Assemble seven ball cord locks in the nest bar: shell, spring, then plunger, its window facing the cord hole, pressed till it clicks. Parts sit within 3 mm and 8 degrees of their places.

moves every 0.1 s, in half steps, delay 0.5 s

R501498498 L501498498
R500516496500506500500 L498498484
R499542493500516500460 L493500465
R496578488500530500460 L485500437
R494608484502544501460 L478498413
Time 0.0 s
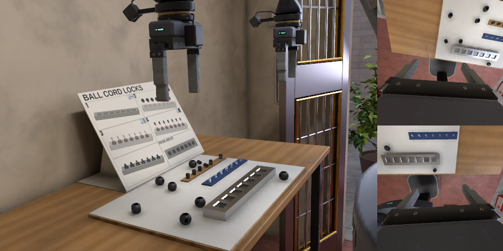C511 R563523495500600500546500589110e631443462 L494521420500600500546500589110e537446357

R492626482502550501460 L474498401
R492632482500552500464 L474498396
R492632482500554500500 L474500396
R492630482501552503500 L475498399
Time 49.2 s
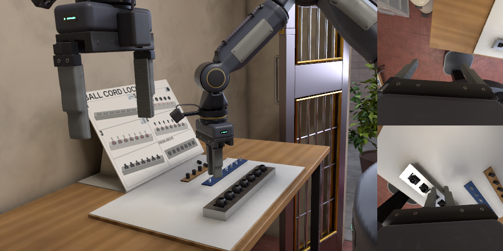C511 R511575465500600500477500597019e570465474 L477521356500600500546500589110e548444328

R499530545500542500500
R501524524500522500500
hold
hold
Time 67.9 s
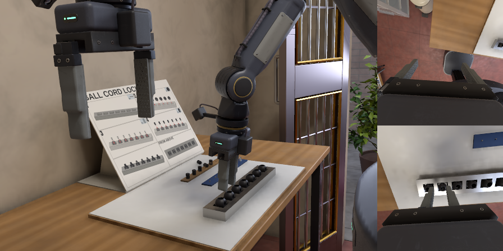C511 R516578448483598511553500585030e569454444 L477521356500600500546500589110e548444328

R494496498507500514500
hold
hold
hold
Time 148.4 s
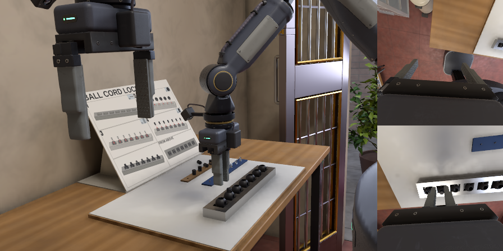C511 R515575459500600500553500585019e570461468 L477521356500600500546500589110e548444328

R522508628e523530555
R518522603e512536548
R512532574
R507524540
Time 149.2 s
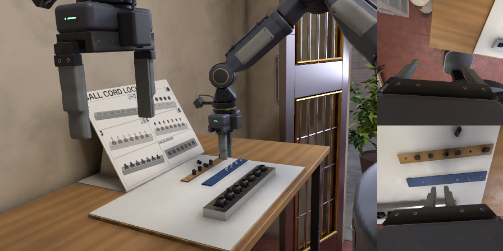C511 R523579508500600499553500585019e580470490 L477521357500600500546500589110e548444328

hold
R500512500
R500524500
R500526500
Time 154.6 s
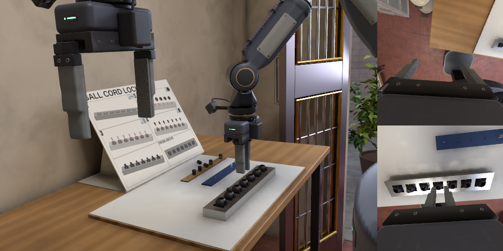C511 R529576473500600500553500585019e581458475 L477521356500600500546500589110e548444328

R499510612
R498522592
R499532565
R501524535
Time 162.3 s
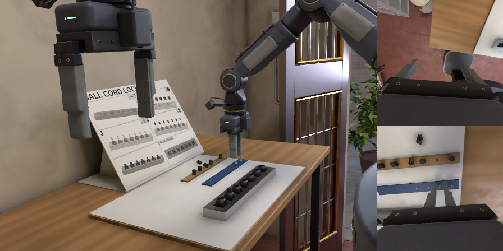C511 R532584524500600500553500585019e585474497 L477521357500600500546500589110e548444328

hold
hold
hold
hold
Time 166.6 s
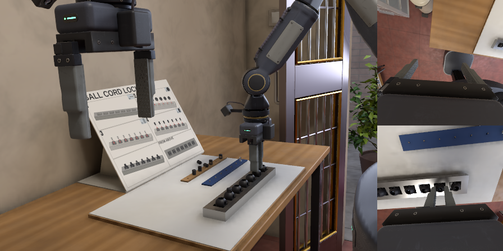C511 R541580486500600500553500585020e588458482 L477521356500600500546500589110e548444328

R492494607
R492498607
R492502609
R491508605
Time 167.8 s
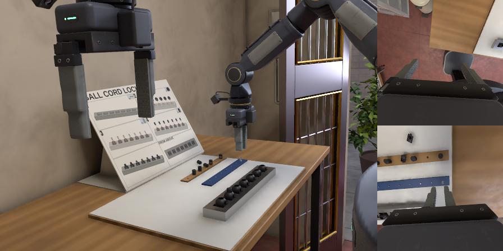C511 R536580531500600499553501585020e589474499 L477521357500600500546500589110e548444328

R501498498
R499498497
hold
hold
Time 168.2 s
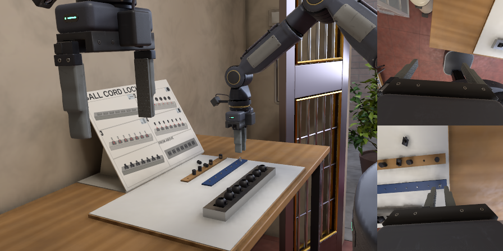C511 R536581532500600500553500585020e589474499 L477521357500600500546500589110e548444328

hold
R503510499
R503522499
R503526499
R503520499
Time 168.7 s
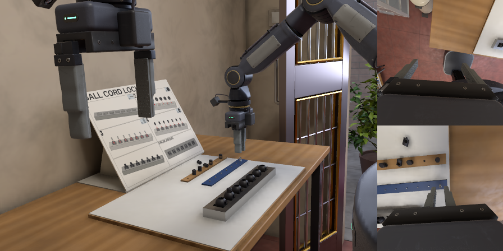C511 R536580532500600500553500585020e589474498 L477521357500600500546500589110e548444328

R503512499
R503506499
hold
hold
R501498498500500500488
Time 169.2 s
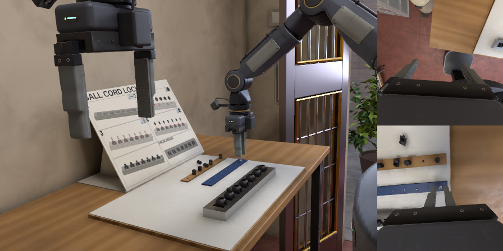C511 R536585531500600500553500585020e587476500 L477521357500600500546500589110e548444328

hold
hold
R502498501
R502498501502500501497
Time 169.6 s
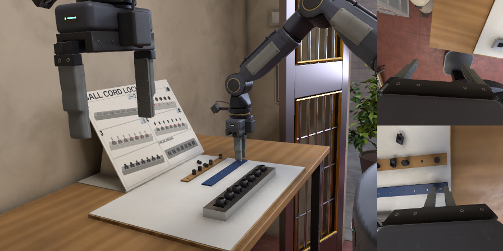C511 R536586531500600500553500585020e587477500 L477521357500600500546500589110e548444328

hold
hold
hold
R501470498
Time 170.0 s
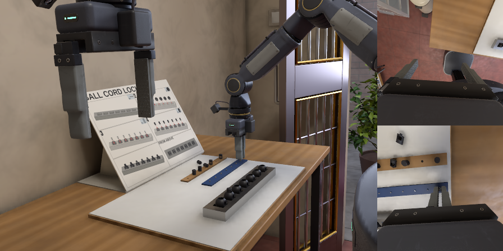C511 R536586531500600500553500585007e587477500 L477521357500600500546500589110e548444328

R502442494
R508436475
R514452450
R523472419
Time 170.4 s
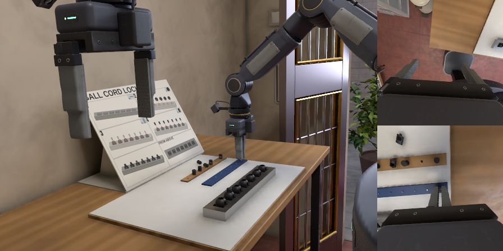C511 R536586532500600500553500585007e587476500 L477521357500600500546500589110e548444328

R528484395
R534496382
R532504387
R526504407
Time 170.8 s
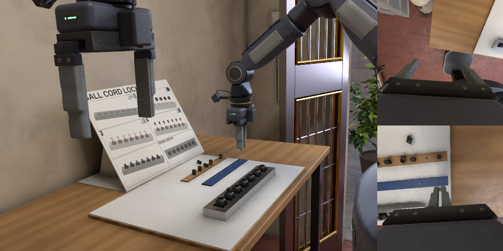C511 R537575527499600501553500585007e591468495 L477521357500600500546500589110e548444328

R520502430498500499500
R511500463
hold
R501498498
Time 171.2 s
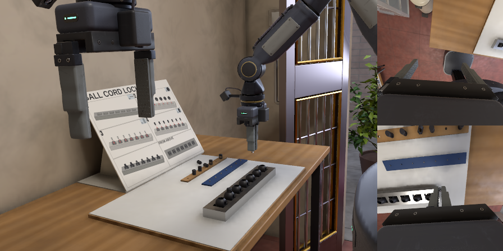C511 R544574504499600501553500585007e595459486 L477521356500600500546500589110e548444328

hold
R503502499
R503514499
R503526499
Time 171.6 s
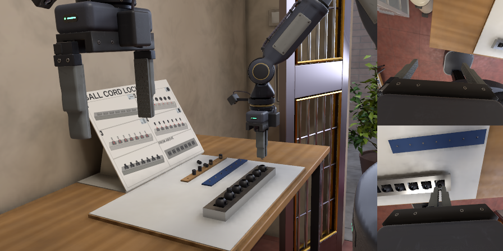C511 R546574495500600500553500585007e596456483 L477521357500600500546500589110e548444328

R503526499
R503522499
R502512501
R502506501500500500513
hold
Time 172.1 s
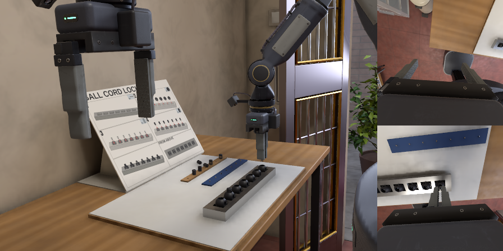C511 R546577495500600500553500585007e594457484 L477521356500600500546500589110e548444328

hold
hold
hold
hold
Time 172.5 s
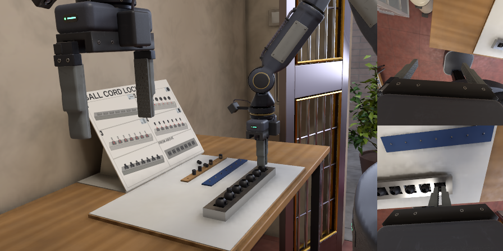C511 R546581495500600500553500585007e592459485 L477521356500600500546500589110e548444328

hold
hold
R503478499
R499462502500502500500
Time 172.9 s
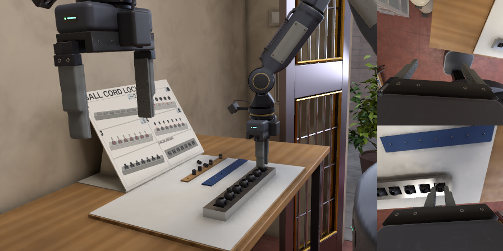C511 R546581495500600500553500585020e592459485 L477521356500600500546500589110e548444328

R489468521500516500500
R476486546500532500504
R462494577500552500500
R449494598500568500500
R443494606500574500500e455546529
R443498606500576500500e453554530
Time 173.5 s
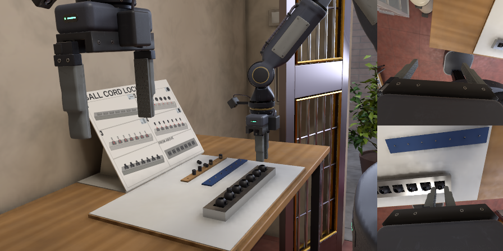C511 R545575497500600500556500583020e594457484 L477521356500600500546500589110e548444328

R443502611502578501500e446564532
R444510604502572501500
R454524585502558501500
R467536564502544501500
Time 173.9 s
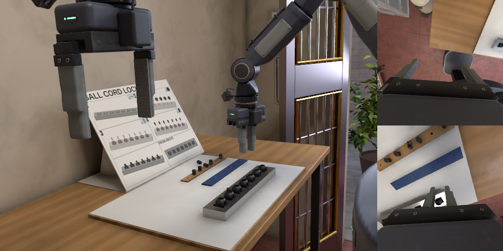C511 R535574515500600500586500551024e587464488 L477521357500600500546500589110e548444328

R484526532502524501500
hold
R500498500
hold
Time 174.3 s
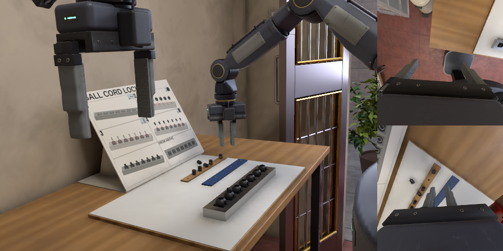C511 R524577536501600499600499502024e576478494 L477521357500600500546500589110e548444328

hold
R501512498
R501524498499498502500
R503526499
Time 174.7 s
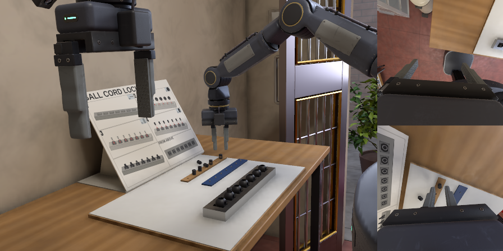C511 R522580541501600500600499491024e573484496 L477521357500600500546500589110e548444328

R501520498
R501512498
hold
R502500501
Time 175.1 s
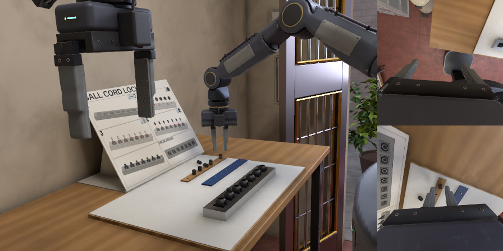C511 R521583541500600500600500491024e573485496 L477521356500600500546500589110e548444328

R503500499502500501483
hold
hold
hold
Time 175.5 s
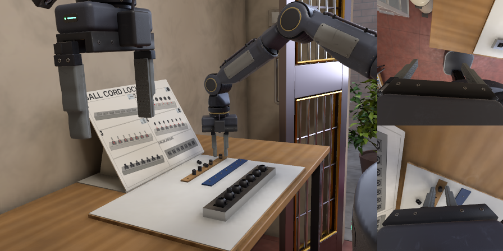C511 R521586541500600500600500492024e572487497 L477521357500600500546500589110e548444328

hold
hold
hold
hold
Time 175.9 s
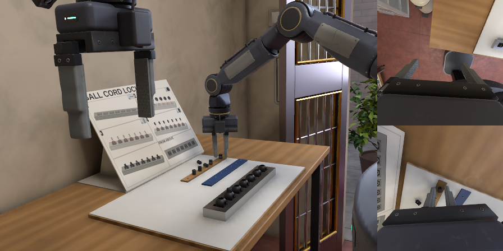C511 R521586541500600500600500492011e572486497 L477521357500600500546500589110e548444328

R501468498
R502442494500498500500
R514434478500484500500
R528450453498468499500
R542468424500448500500
R554482401501432498500
R561490389501424498500
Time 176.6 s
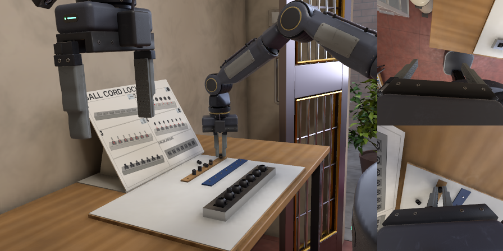C511 R521582541499600501600501492011e574483496 L477521357500600500546500589110e548444328

R562496387499424497500
R559502388498426499500
R560506393498426499500
R549504414498440499500
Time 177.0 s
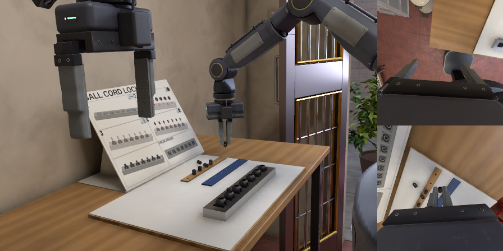C511 R527574529499600500598501519011e582469491 L477521357500600500546500589110e548444328

R536502435500456500500
R519498465500478500500
hold
hold
